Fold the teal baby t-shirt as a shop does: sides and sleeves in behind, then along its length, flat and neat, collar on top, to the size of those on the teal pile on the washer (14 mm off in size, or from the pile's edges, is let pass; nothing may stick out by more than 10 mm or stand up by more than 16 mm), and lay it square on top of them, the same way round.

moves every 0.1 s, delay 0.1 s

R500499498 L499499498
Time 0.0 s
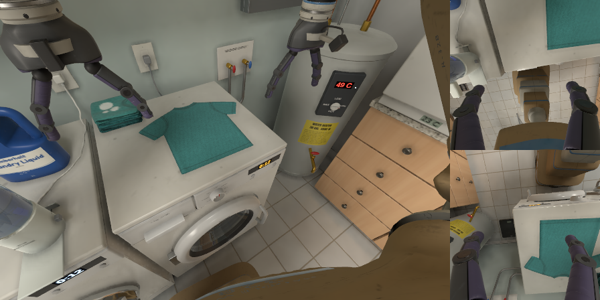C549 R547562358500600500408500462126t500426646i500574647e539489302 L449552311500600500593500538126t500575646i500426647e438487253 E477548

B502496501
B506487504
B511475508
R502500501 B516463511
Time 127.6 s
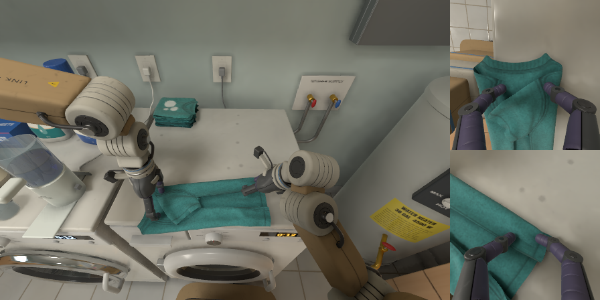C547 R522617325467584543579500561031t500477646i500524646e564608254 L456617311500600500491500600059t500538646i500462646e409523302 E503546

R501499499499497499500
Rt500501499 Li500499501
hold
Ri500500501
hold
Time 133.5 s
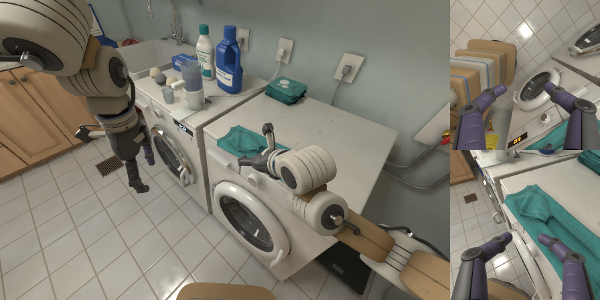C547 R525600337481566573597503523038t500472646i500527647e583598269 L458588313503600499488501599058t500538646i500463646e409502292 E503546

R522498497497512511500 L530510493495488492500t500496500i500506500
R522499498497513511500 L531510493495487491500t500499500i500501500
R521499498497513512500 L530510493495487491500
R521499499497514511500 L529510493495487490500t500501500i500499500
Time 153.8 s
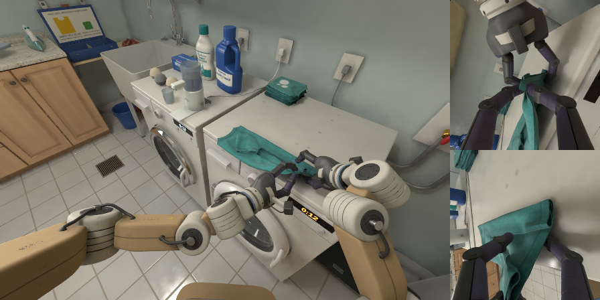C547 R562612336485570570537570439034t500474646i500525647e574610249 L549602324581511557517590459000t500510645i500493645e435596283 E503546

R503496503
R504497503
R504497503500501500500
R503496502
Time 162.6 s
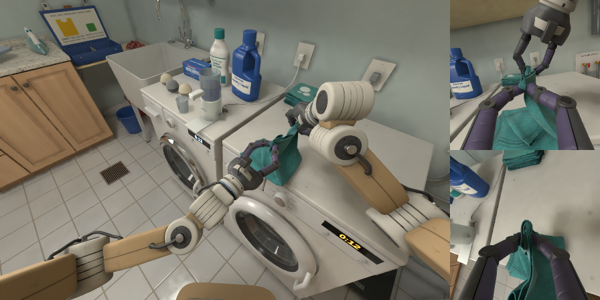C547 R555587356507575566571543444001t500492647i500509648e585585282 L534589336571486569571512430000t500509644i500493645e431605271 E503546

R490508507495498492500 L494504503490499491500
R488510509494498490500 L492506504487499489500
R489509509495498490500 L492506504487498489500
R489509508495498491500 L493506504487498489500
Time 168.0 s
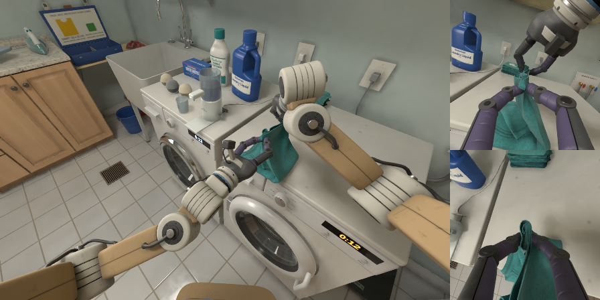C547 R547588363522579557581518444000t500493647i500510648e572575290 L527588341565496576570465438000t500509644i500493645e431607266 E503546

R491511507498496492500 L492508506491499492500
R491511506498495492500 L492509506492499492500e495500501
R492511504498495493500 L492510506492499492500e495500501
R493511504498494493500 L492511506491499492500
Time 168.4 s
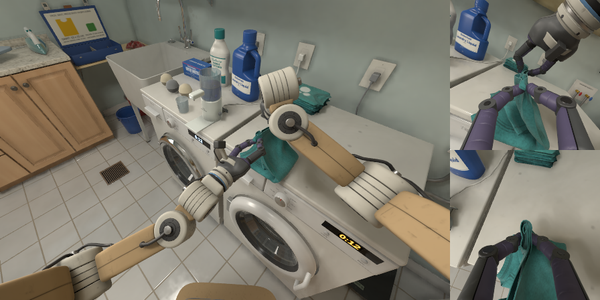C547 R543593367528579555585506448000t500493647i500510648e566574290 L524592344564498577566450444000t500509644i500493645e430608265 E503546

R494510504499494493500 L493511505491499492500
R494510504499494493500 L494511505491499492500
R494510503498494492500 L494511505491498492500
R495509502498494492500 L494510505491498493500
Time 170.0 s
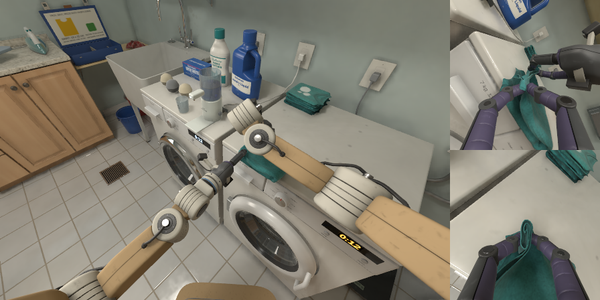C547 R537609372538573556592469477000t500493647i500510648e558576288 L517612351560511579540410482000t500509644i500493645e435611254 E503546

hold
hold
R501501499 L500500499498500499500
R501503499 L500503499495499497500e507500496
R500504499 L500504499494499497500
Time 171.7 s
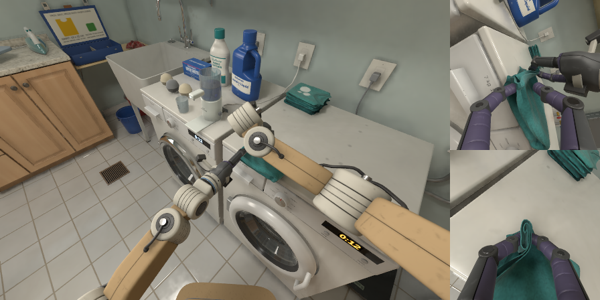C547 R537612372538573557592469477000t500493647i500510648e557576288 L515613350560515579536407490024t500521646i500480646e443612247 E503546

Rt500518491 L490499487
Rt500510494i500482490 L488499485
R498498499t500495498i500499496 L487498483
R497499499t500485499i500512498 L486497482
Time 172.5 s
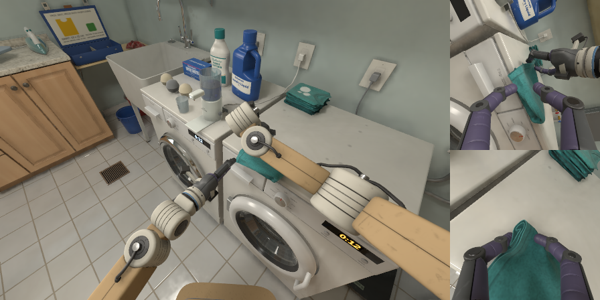C547 R535612373538573556592469477031t500476646i500523646e556576288 L505612338560515579536407490024t500521646i500480646e435614236 E503546

R497498499t500501500 L495497493
R497499500t500503499i500497499
R498498500t500506498i500492498 L500498498
R498493500t500507498i500489497
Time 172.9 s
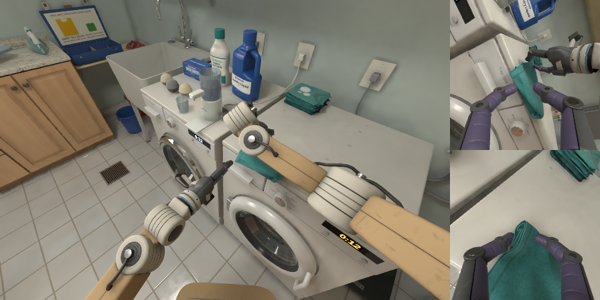C547 R534612373538573556592469477025t500479645i500520645e554575288 L503611336560515579536407490024t500521646i500480646e433614233 E503546

R499486500t500498501i500503501
R501481498
R505479494500500501500
R510482488503503505500i500503501
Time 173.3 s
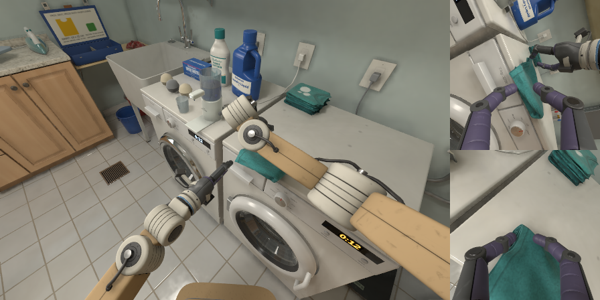C547 R534605373538573557593470477028t500477646i500522646e556573289 L503611336560515579536407490024t500521646i500480646e433614233 E503546

R513488482506507509500
R514492478507509511500
R515492478507509511500
R515492478506508511500
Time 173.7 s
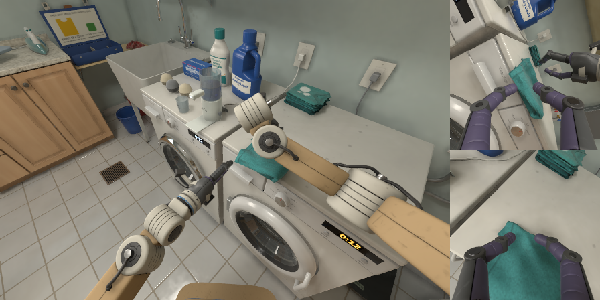C547 R538602366534573560593484467029t500477646i500523647e564577289 L503611336560515579536407490024t500521646i500480646e433614233 E503546

R515492478506509512500
R514492478507509512500
R514492478507509511500
R514492479506509511500
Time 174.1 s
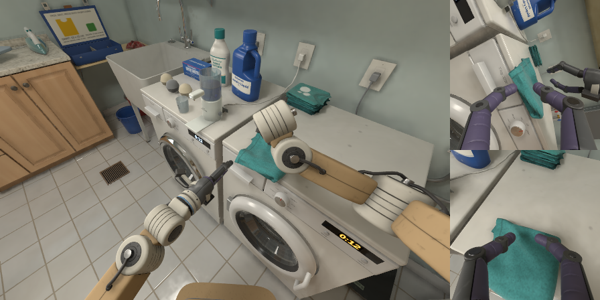C547 R544599357529572564590503456029t500477646i500523647e577579288 L503611336560515579536407490024t500521646i500480646e432614233 E503546

R514491478507509512500
R514492478507509512500
R513492479506508511500
R508494487504506507500
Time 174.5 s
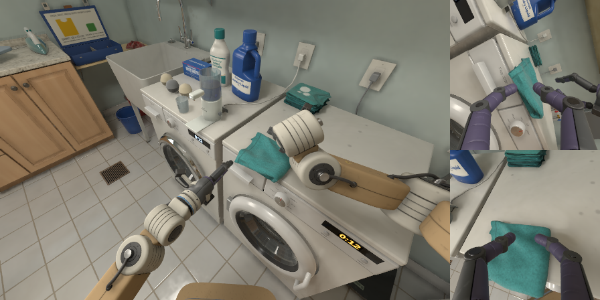C547 R549596349525569568582522447029t500477646i500523647e589577286 L503611336560515579536407490024t500521646i500480646e432614233 E503546

R503497494
hold
hold
hold
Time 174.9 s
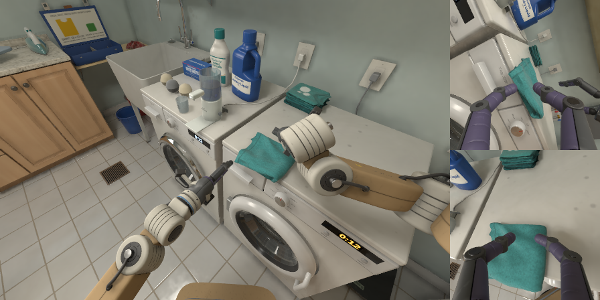C547 R551595347524569569579527445029t500477646i500523647e593575286 L503611336560515579536407490024t500521646i500480646e432614233 E503546

B499506496
B497518488
B495530479
L496498499500500499500 B493541471
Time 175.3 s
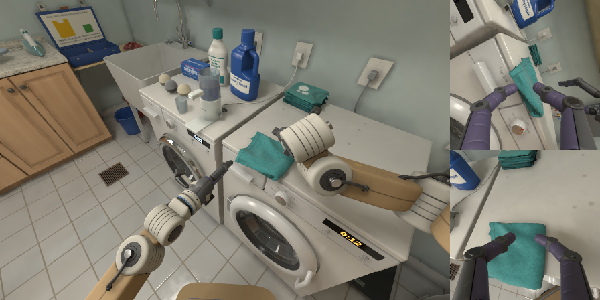C547 R550595346524569568579527445029t500477646i500523647e592575286 L502611336560515579536407490024t500521646i500480646e431614233 E503546

B492550465
B490558460
B490562457
L499499499 B490564456
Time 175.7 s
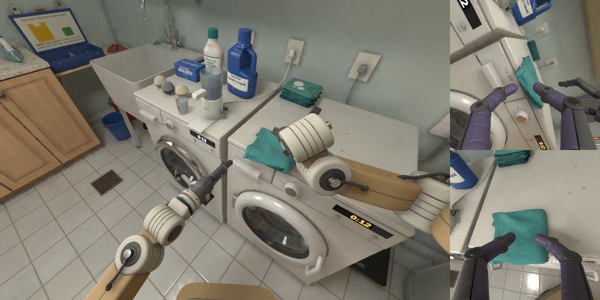C547 R550595347524569569579527445029t500477646i500523647e593575286 L503611336560514579536407490024t500521646i500480646e432614233 E503546

B490565455
B491560459
B492552464
B492545469
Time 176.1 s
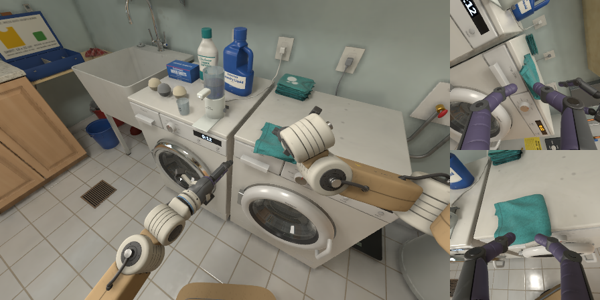C547 R551595347525569568579527445029t500477646i500523647e594576286 L503611336560514579535407490024t500521646i500480646e433614233 E503546

B494534476
B496522485
hold
hold
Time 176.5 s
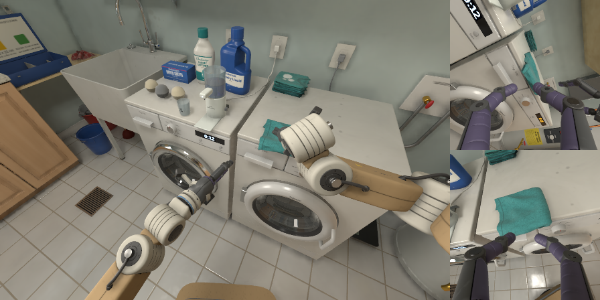C547 R551595347525569568579527445029t500477646i500523647e594576286 L504611336560514579536407490024t500521646i500480646e434614233 E503546

R502499499
hold
hold
hold
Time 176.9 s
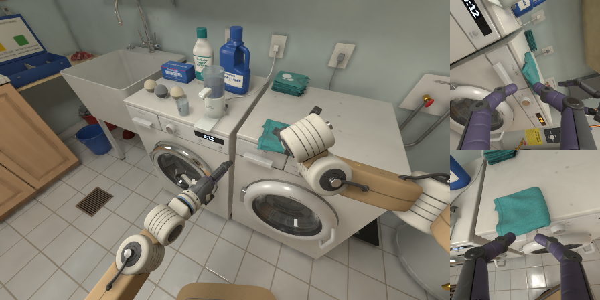C547 R551595347525569568579527445029t500477646i500523647e593576286 L503611336560515579536407490024t500521646i500480646e432614233 E503546

hold
R500499499500500499500t500498500i500501500 L498499500
R500499502499497493500 L490498504501498501500
R500499506498494487500t500498500i500502500 L481498510502496502500
R499500507498492483500 L473498514502494503500
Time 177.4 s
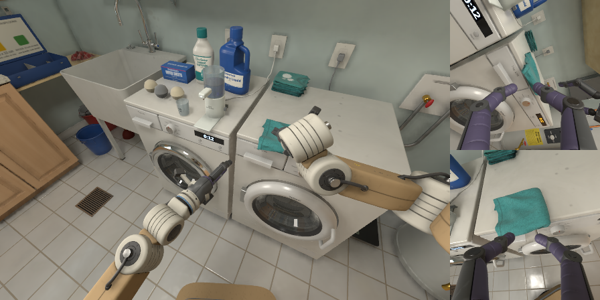C547 R551595347526568568581523446031t500476646i500524647e593575286 L501611337559514579536407490024t500521646i500480646e432614233 E503546

R499500506498492483500t500498500i500502500 L469498515502493503500
R500500506498493483500 L466497516503493504500
R499502505498493483500t500498500i500502500 L464496516504493504500
R499502504498492483500i500502500 L461495516504492504500
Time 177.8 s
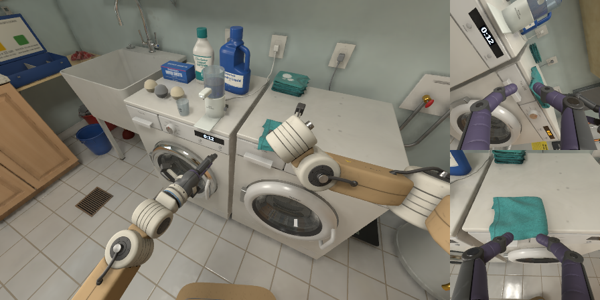C547 R551596351536562569590497456036t500473646i500526647e589573288 L487611345550514586542410490024t500521646i500480646e427614235 E503546

R499502503498492484500t500498500i500503500 L460494515503491504500
R499503502498492483500i500502500 L459492514503491504500
R499503502498492483500t500498500i500502500 L460492513504491505500e486498505
R499503502498492483500 L460491512504492505500e485498505
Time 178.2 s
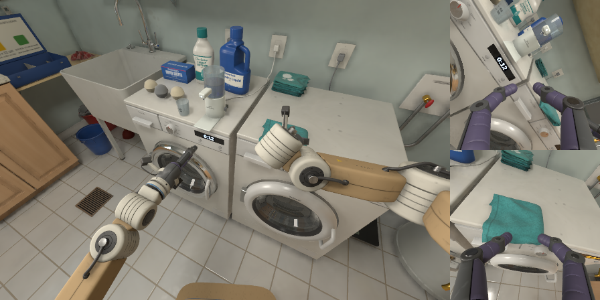C547 R551597352542556571591477465040t500471646i500528647e588572289 L472609351540513591548412491024t500521646i500480646e423614236 E503546

R499504501498493484500t500498500i500502500 L461490511504492504500e488498504
R499504500498493484500t500498500 L464490509503492504500e490499504
R500504500498492483500t500497500i500503500 L465490508503493504500e490498503
R500505500498492483500t500498500i500502500 L469490506503494503500e492498503
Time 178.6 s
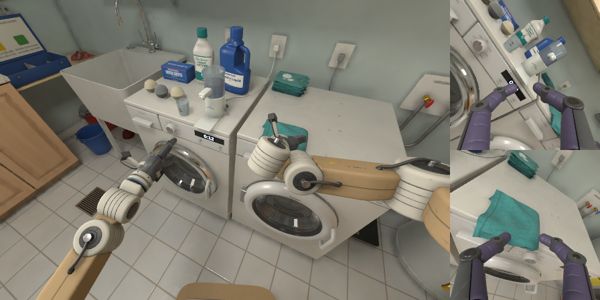C547 R551599353547546575584451477045t500469646i500530647e587569291 L454605357527510596555417493024t500521646i500480646e416613237 E503546

R500505499498492483500i500502500 L474491504503494503500e493498502
R500505498498492483500t500499500 L485494502e496500502
R499506497498493484500t500499500
R498507495497493484500t500499500i500501500
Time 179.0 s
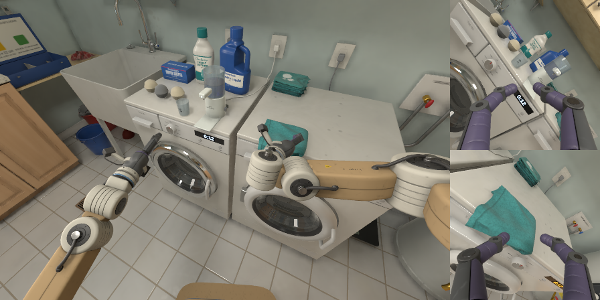C547 R551602354549537579571431488048t500467646i500532647e586568292 L445602359521508597558419494024t500521646i500480646e414613238 E503546

R497508494497493484500t500499500i500502500
R497510493498493484500t500499500
R497510492498493484500t500498500
R497510493498493484500
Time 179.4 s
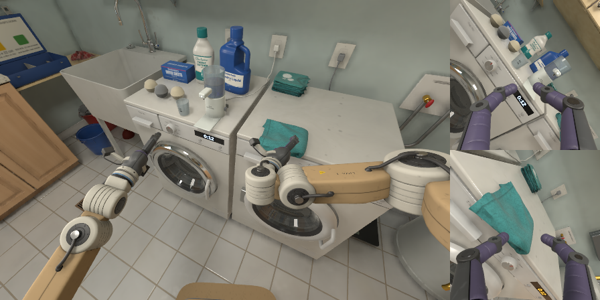C547 R549606352548528583554416497051t500466646i500534647e584567292 L445602359521508597558419494024t500521646i500480646e414613238 E503546

R498510494498493484500i500501500
R499511495498493484500
R499511496497493485500t500499500i500501500
R500510498497494487500i500501500
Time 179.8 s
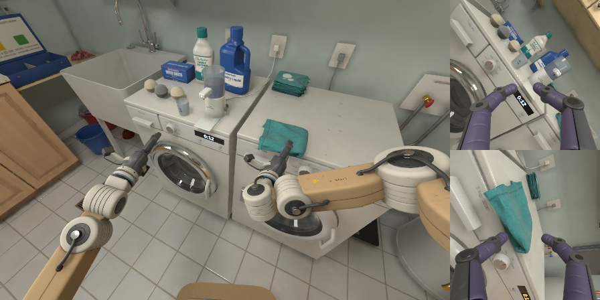C547 R548610350546520587535406503053t500465646i500534647e581567293 L445602359521508597558419494024t500521646i500480646e414613238 E503546

R500510499498495489500i500501500
R500510499499495490500i500501500
R500511499499496490500
R501510500498496490500
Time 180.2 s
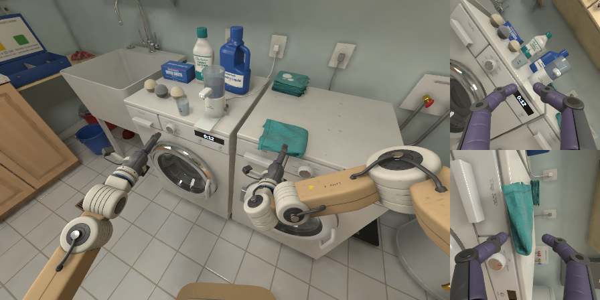C547 R548615350541514590516402509054t500464646i500535647e578567293 L445602359521508597558419494024t500521646i500480646e415613238 E503546

R501510500498496491500
R501506499499497494500
hold
hold
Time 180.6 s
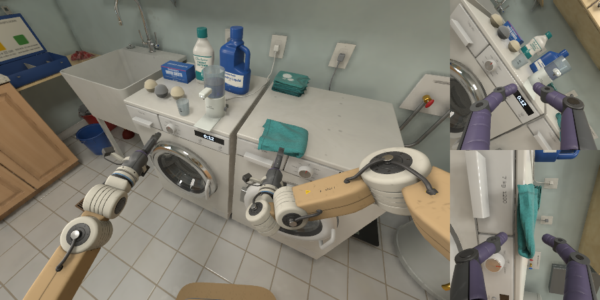C547 R548619350538512592504401511055t500464646i500535647e577568293 L445602359521508597558419494024t500521646i500480646e415613238 E503546

hold
R501498500
R502498503
R502499504
R503499505500500501500
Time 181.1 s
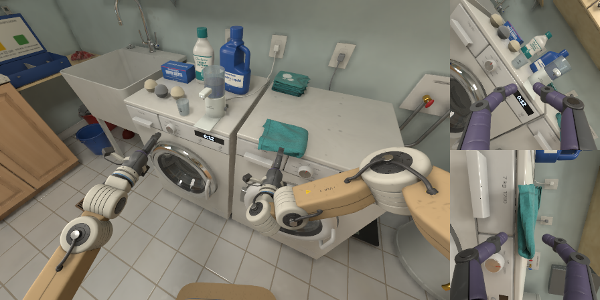C547 R548619351538512592504401511055t500464646i500535647e577568293 L445602359521508597558419494024t500521646i500480646e415613238 E503546

R503499504
R503498505
R502498505
R503498505
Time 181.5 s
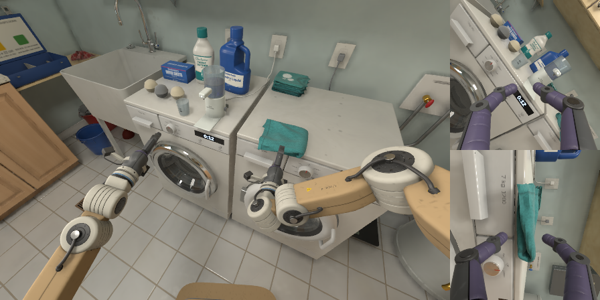C547 R549619353538512592505401511055t500464646i500535647e578567293 L445602359521508597558419494024t500521646i500480646e414613238 E503546

R503499504
R503499504
R502499504
R503498504
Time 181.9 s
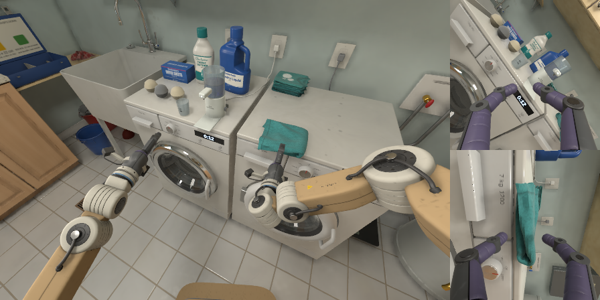C547 R550619356538512592505401511055t500464646i500535647e578567293 L445602359521508597558419494024t500521646i500480646e414613238 E503546

R503498505
R503498505
R502499505
R503499504
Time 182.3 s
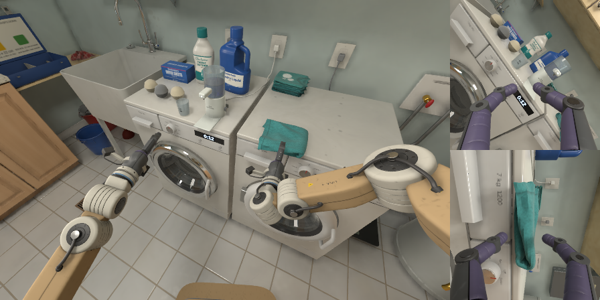C547 R551619358538512592505401511055t500464646i500535647e579567293 L445602359521508597558419494024t500521646i500480646e414613238 E503546

R503499504
R503498504
R502498504
R503498505
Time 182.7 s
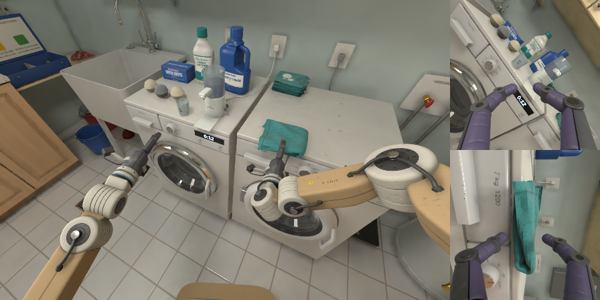C547 R552619360538512592505401511055t500464646i500535647e579566293 L445602359521508597558419494024t500521646i500480646e414613238 E503546

R503498505
R503498504
R503498504
R503498504
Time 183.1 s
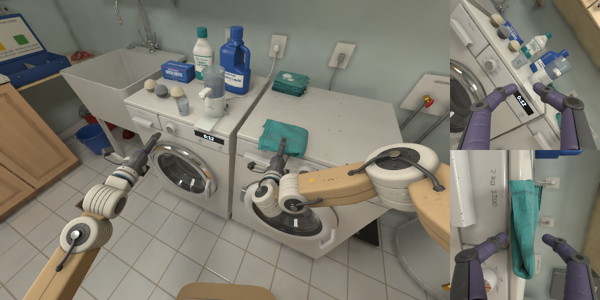C547 R553618362538512592505401511055t500464646i500535647e579566293 L445602359521508597558419494024t500521646i500480646e414613238 E503546

R502497504t500501500i500499500
R501496502t500505500i500492499
R501495500i500495500
R501495498t500502500
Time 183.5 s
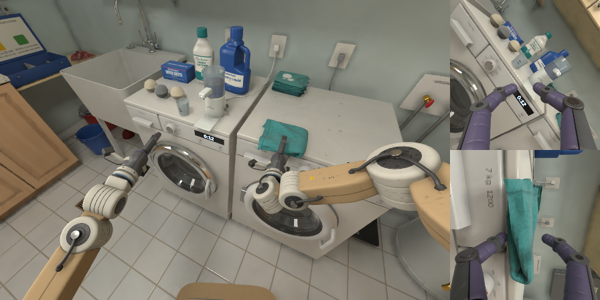C547 R553618364538512592505401511048t500467646i500531646e579565294 L445602359521508597558419494024t500521646i500480646e414613238 E503546

R501495498t500507498i500490498
R500495499t500503500i500496500
R500496499t500507499i500490498
R500496499t500500501i500499501
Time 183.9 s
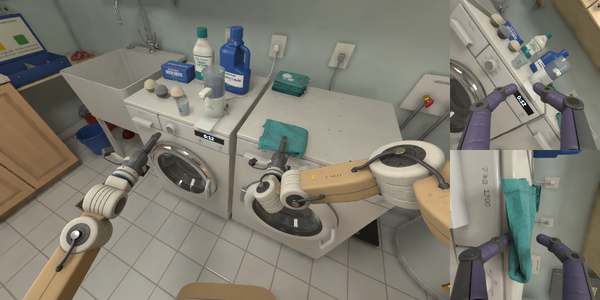C547 R553616364538512592505401511036t500472645i500525646e580565294 L445602359521508597558419494024t500521646i500480646e414613238 E503546

Rt500506499i500491498
Rt500499501i500501501
Rt500500501i500504501
hold
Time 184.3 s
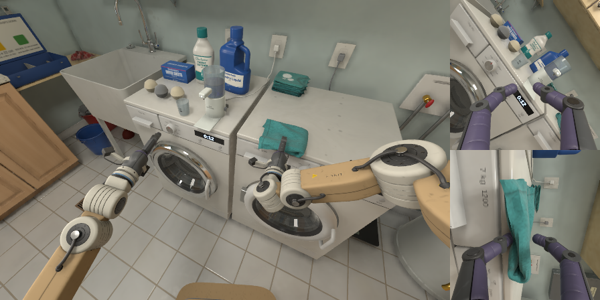C547 R553616364538512592505401511027t500476645i500519645e580564294 L445602359521508597558419494024t500521646i500480646e414613238 E503546

hold
R501499498t500502500i500500501
R501499498500501500500t500506498i500492498
R501499498t500505500i500495500
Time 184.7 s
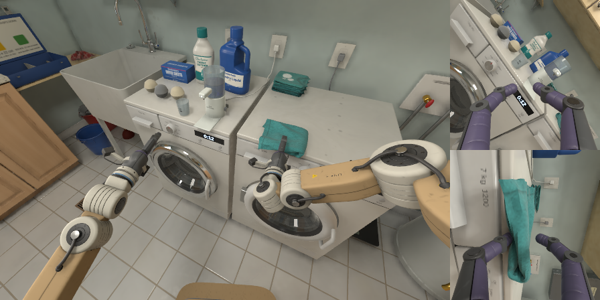C547 R554616364539512591505401511029t500477646i500523646e580564294 L445602359521508597558419494024t500521646i500480646e414613238 E503546

R500500498t500504500i500495500
Rt500503501i500497501
R500500499t500505500i500496500
R500500499t500505500i500495500
